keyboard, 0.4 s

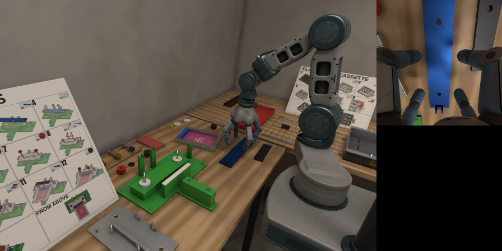R 247 493 878, 0 100 0, 17 0 -98, 88, tips 0 -53 158, 54 0 157, 0 54 158, -53 0 157. Base. Camera 551, 2 44 90, 100 -5 0

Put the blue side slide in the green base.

> d1 f24
